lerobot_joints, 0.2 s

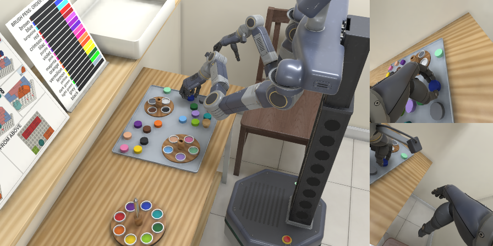R joints 6 12 33 119 16 -100 -33, 402 -343 117, 0 0 -100, 100 0 0, 96, tips 15 -12 123, 21 106 124, 4 106 125, -13 107 122, -28 104 102. L joints -17 56 -71 60 14 -90 95, 512 -103 31, 0 0 -100, -92 -38 0, 27, tips 15 -26 124, 24 -68 125, 6 -68 125, -9 -40 61, -21 -39 56. Torso joints 557. Base. Camera 63 1384 1357, 22 -68 -70, -95 -31 0
{"right_j1.pos": 5.7, "right_j2.pos": 12.4, "right_j3.pos": 32.8, "right_j4.pos": 119.0, "right_j5.pos": 16.3, "right_j6.pos": -99.5, "right_j7.pos": -32.7, "right_grip.pos": 100, "right_thumb_x.pos": 15.0, "right_thumb_y.pos": -12.0, "right_thumb_z.pos": 123.1, "right_index_x.pos": 21.1, "right_index_y.pos": 105.6, "right_index_z.pos": 124.2, "right_middle_x.pos": 4.0, "right_middle_y.pos": 106.3, "right_middle_z.pos": 125.3, "right_ring_x.pos": -12.5, "right_ring_y.pos": 106.7, "right_ring_z.pos": 121.6, "right_little_x.pos": -28.1, "right_little_y.pos": 104.4, "right_little_z.pos": 102.2, "left_j1.pos": -16.7, "left_j2.pos": 55.6, "left_j3.pos": -70.7, "left_j4.pos": 59.7, "left_j5.pos": 14.3, "left_j6.pos": -90.1, "left_j7.pos": 94.8, "left_grip.pos": 28, "left_thumb_x.pos": 15.3, "left_thumb_y.pos": -25.7, "left_thumb_z.pos": 124.3, "left_index_x.pos": 23.7, "left_index_y.pos": -67.6, "left_index_z.pos": 125.0, "left_middle_x.pos": 6.1, "left_middle_y.pos": -68.1, "left_middle_z.pos": 124.8, "left_ring_x.pos": -9.5, "left_ring_y.pos": -40.0, "left_ring_z.pos": 61.5, "left_little_x.pos": -20.6, "left_little_y.pos": -39.1, "left_little_z.pos": 55.5, "t1.pos": 556.8, "forward.pos": 0.0, "left.pos": 0.0, "turn_left.pos": 0.0}

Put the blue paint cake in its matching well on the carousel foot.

{"right_j1.pos": 5.7, "right_j2.pos": 12.5, "right_j3.pos": 32.8, "right_j4.pos": 119.2, "right_j5.pos": 16.3, "right_j6.pos": -99.7, "right_j7.pos": -32.6, "right_grip.pos": 100, "right_thumb_x.pos": 14.9, "right_thumb_y.pos": -12.0, "right_thumb_z.pos": 123.1, "right_index_x.pos": 21.1, "right_index_y.pos": 105.6, "right_index_z.pos": 124.3, "right_middle_x.pos": 3.9, "right_middle_y.pos": 106.3, "right_middle_z.pos": 125.3, "right_ring_x.pos": -12.6, "right_ring_y.pos": 106.7, "right_ring_z.pos": 121.6, "right_little_x.pos": -28.2, "right_little_y.pos": 104.3, "right_little_z.pos": 102.2, "left_j1.pos": -11.2, "left_j2.pos": 55.9, "left_j3.pos": -72.0, "left_j4.pos": 66.8, "left_j5.pos": 15.1, "left_j6.pos": -94.1, "left_j7.pos": 94.0, "left_grip.pos": 13, "left_thumb_x.pos": 16.2, "left_thumb_y.pos": -36.0, "left_thumb_z.pos": 121.7, "left_index_x.pos": 22.9, "left_index_y.pos": -62.1, "left_index_z.pos": 123.6, "left_middle_x.pos": 6.0, "left_middle_y.pos": -63.5, "left_middle_z.pos": 123.3, "left_ring_x.pos": -9.5, "left_ring_y.pos": -40.0, "left_ring_z.pos": 58.5, "left_little_x.pos": -20.6, "left_little_y.pos": -39.1, "left_little_z.pos": 53.5, "t1.pos": 556.1, "forward.pos": 0.0, "left.pos": 0.0, "turn_left.pos": 0.0}
